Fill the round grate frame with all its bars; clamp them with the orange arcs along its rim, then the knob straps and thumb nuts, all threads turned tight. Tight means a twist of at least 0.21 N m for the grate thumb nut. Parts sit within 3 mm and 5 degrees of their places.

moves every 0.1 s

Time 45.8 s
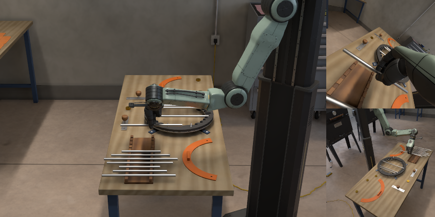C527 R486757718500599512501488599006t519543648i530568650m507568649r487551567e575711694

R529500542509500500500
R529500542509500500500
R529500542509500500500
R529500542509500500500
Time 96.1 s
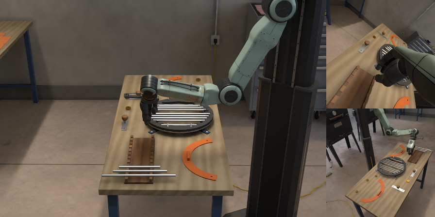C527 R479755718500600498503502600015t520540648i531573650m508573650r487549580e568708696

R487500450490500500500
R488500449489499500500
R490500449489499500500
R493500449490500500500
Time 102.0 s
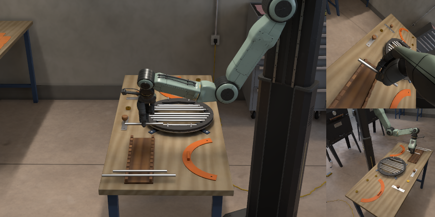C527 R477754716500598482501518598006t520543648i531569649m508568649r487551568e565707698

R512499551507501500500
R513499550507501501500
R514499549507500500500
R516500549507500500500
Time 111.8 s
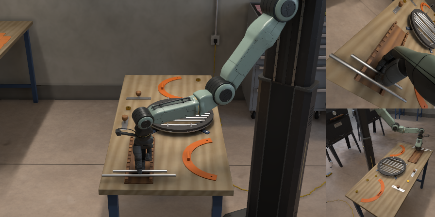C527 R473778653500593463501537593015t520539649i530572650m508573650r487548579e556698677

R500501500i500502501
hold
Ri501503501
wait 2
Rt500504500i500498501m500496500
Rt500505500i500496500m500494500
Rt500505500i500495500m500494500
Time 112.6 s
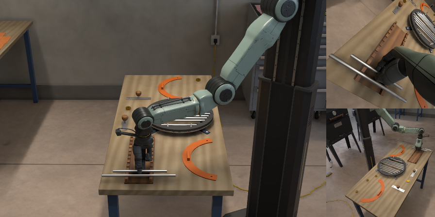C527 R473778653500593463501537593009t520541649i531569650m508569651r487548579e556698677

Rt500501499i500499499m500499499
Rt501511496i499496498m500496497r500500499
Rt502520493i498491497m499492496r500500496
Rt503527490i498488495m499489494
Rt503525491m499489495r500500496
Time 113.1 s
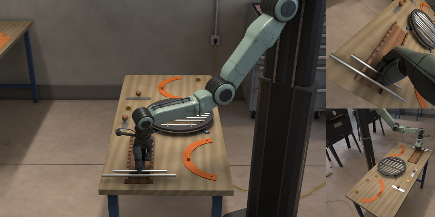C527 R473778653500593463501537593006t520543648i531568650m508568650r487548576e556698677

Rr500500497
Rr500500497
Rr500501497
hold
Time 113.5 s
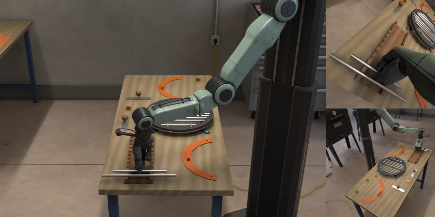C527 R473778653500593463501537593006t520543648i531568649m508568650r487549572e556698677

R500495500r500501497
R500487500
R500475503i497488496r500501497
R500462508
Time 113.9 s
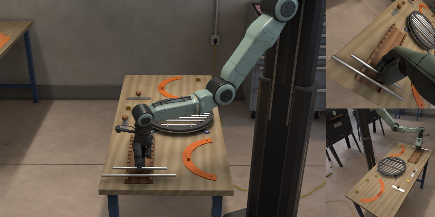C527 R473772654500593463501537593006t520543648i531568650m508568650r487550569e557699678

R500458518502500500500
R499463531503500500500i498487495r500501499
R500475543504501500500
R500488550505501499500
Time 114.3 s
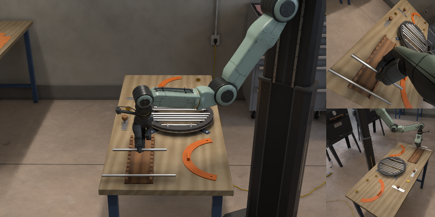C527 R473758664499594466501534594006t520543648i530568650m508568650r487551568e559702683

R502496552506500499500
R506499552507500500500
R511500551507500500500
R514499550506500500500
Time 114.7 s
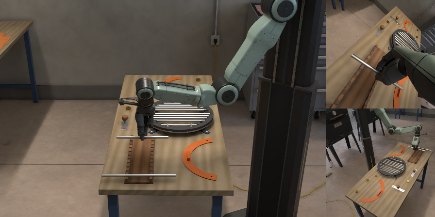C527 R475756687500597474502526597006t520543648i530568650m508568650r487551567e564705690

R517499550506500500500
R520500549506500500500
R523500548506501500500
R526500546506501500500
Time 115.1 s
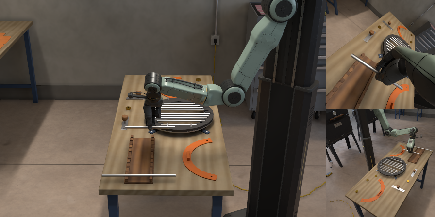C527 R483756709500598482502518598006t520543648i530568650m508568650r487551567e573710697

R528500545506500500500
R530500544505500500500
R531499542505500500500
R533499541506500500500
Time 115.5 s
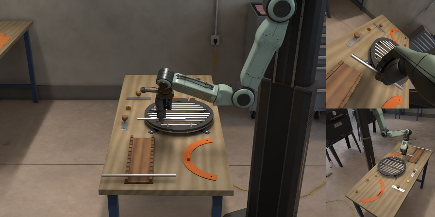C527 R498756731500599490502510599006t520543648i530568650m508568650r487551567e586715701

R534501540506501499500
R535504539505501499500
R532511535504500500500
R527522530504500500500
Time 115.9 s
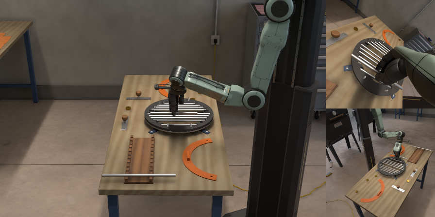C527 R511758746501600496503504600006t520543648i530568650m508568650r487551567e599717703

R519527520
R509524509502500500500
R502516503
R501507500
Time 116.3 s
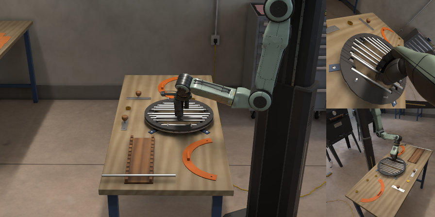C527 R518769754500600499502501600006t520543648i530568650m508568650r487551567e605718702

hold
hold
R500499500
hold
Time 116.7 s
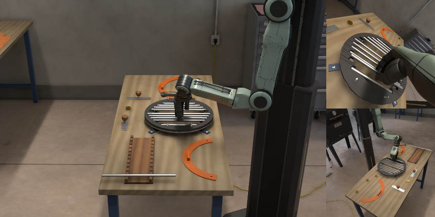C527 R518769754500600499502501600006t520543648i530568650m508568650r487551567e605718702

hold
R499504500
R500509500500499501500
R500509500
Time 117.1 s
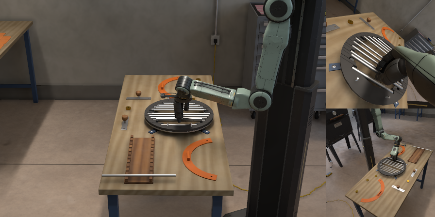C527 R518771754500600499502501600006t520543648i530568650m508568650r487551567e605718702

R500507500t502524491
hold
hold
hold
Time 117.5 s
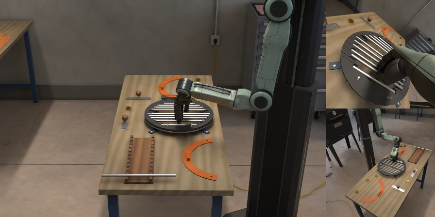C527 R518773754500600499502501600006t520543648i530568650m508568650r487551567e605718702

hold
hold
R500500500t501512496i499493498m500494498
Rt500499500i500499500m500499500
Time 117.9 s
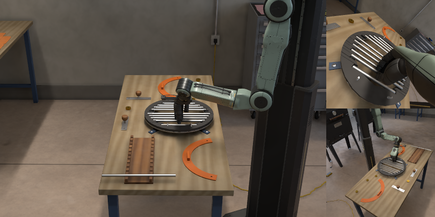C527 R518773754500600499502501600006t520543648i531568650m508568650r487551567e605718702

Ri500501500m500501500
Rt500499500
Rt500499500i500501500m500502500
Rt500498500i500501500m500502500
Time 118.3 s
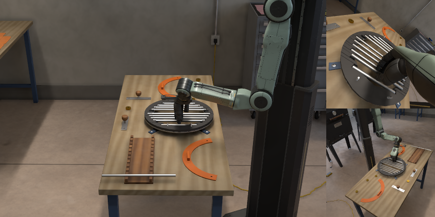C527 R518773754500600500502501600008t520542648i531570650m508569650r487551567e605718702

Rt500496500i500503500m500504500
hold
Rt500495501i500503500
Ri500503500m500504501
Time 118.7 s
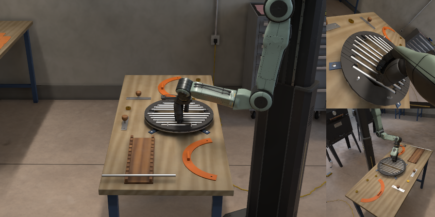C527 R518773754500600499502501600010t520542647i530571650m508571649r487551567e605718702

Rt500494501i500503500
Ri500503500
R500496500t499493502i500503501m500504502
R500488499
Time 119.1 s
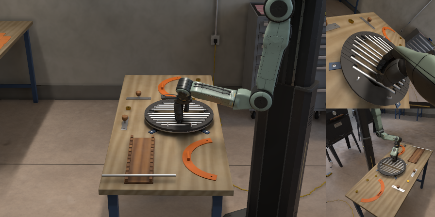C527 R518772754500600500502500600015t520539648i530574650m508574650r487551567e605718702

R497477495i500500501m500500501
R491465489499500500500t500501500i500499500m500499500r500498504
R482465480498500500500t501504499m500499499r500499506
R474475469497500500500r500499506
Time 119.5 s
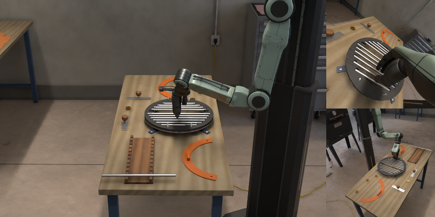C527 R515761751499600499502501600019t519536649i530574650m508574651r487550570e601718702

R468486462496500499500r500499507
R465495458495499499500t500501500r500499506
R466499457495500500500r500499505
R468500457495500500500
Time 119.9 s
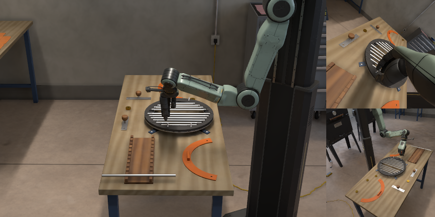C527 R500756732500600493502507600015t520539649i530574650m508574650r487549579e588715701

R469500456495500500500
R470500455494500500500
R472500453494500500500
R474500453495500500500
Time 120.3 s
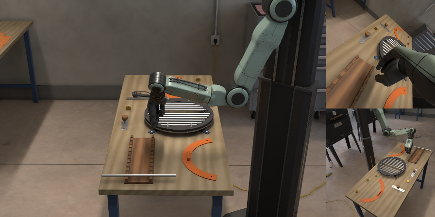C527 R486756711500599485502515599015t520539649i530574650m508574650r487548580e574711696

R476500452494499500500
R479500451494499500500
R482500450494500500500
R485500449494500500500
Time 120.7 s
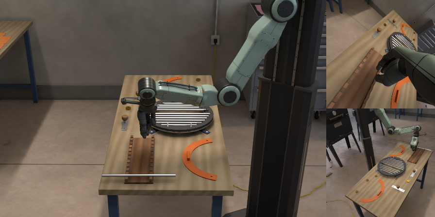C527 R477756692500598479501521598015t520539649i530574650m508574650r487548580e564705689

R488500448494500501500
R491500447494500501500
R494500447494500500500
R497501447494500500500
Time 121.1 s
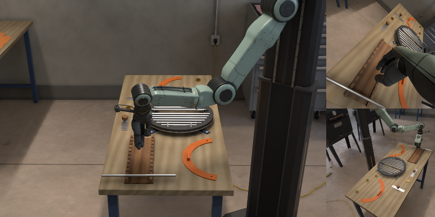C527 R472756666500595470502530595015t520539649i530574650m508574650r487548580e557700681

R499508451494500500500
R500518457495500500500
R500523469496500500500
R500523485
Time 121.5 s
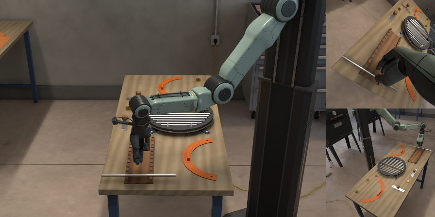C527 R472763647500593464502536593015t520539649i530574650m508574650r487548580e554696674

R500516495
R500507500
R500501501
hold
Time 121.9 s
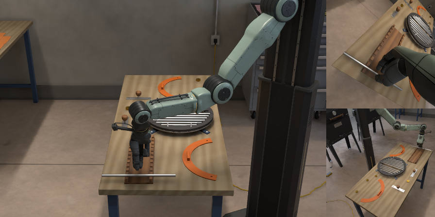C527 R471767645500593463502537593015t520539649i530574650m508574650r487548580e553695673

hold
hold
R501506500
R502513500499499501500
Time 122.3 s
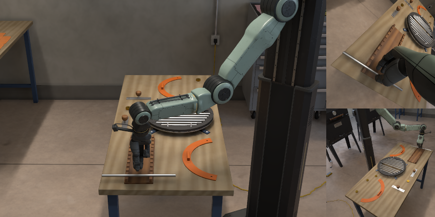C527 R472769645500593463501537593015t520539649i530574650m508574650r487548580e554695673

R503519500
R502521501
R501517500
R500512500
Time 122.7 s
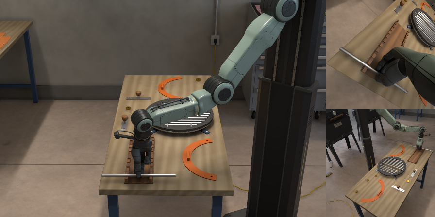C527 R472777645500593462501538593015t520539649i530574650m508574650r487548580e554695673

R500506500
Ri501500500
hold
hold
Ri500502501
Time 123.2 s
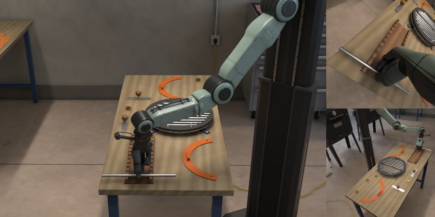C527 R472778646499593462501538593015t520539649i530572650m508574650r487548580e554695673

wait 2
Rt500503500i500498500m501497500
Rt500505500i500495500m501495500
Rt500505500m500495500
Rt500499500i501500500m500495500
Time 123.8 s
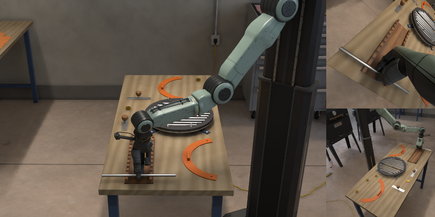C527 R472778646499593462501538593009t520541649i531569650m508569650r487548580e554695673

Rt500502499i500499500m500499500
Rt501512496i499495498m500496498r500500498
R499500499t502522493i498490497m499493496r500500496
Rt503528490i498487495m499489494
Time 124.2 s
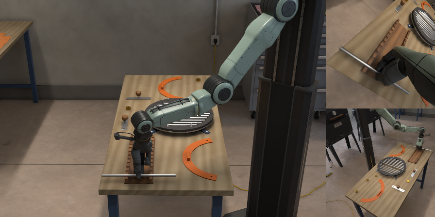C527 R472778645500593462501538593007t520542649i531568650m508568650r487548578e554695673

R500500500t503526490r500500496
Rr500500497
Ri497487495r500500497
Rr500501497
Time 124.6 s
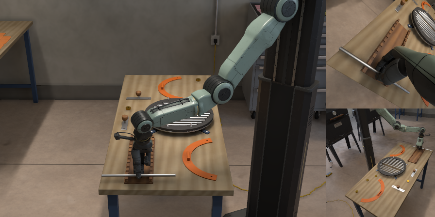C527 R472778645499593462501538593006t520543648i531568650m509568650r487549573e554695673

R500496500
R500487500r500501497
R500474503
R500460508t503524491r500501497
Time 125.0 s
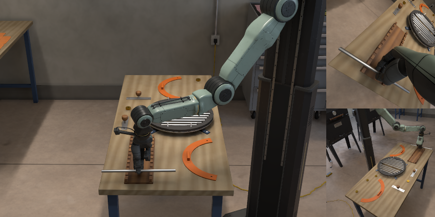C527 R472770646499593462501538593006t520544648i531568650m509569650r487550569e555696674

R500456518501500500500
R500460530503500500500
R500472540503500500500r500501499
R500485549504500499500
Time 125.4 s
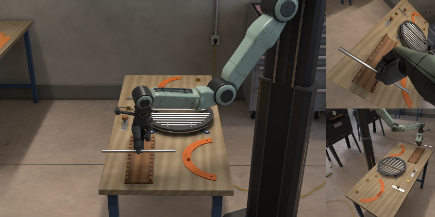C527 R473756658499594465500535594006t520543648i531568650m509569650r487551568e558700679

R501494553504500499500
R502498553504500500500
R505500553505500500500
R507499553505500500500
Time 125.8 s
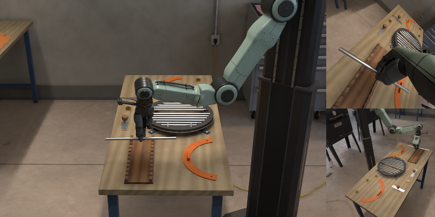C527 R474755685500596472501528596006t520543648i531568650m509569650r487551567e561704688

R508499552505500500500
R510500552505501500500
R511500552505501500500
R513499552504500500500
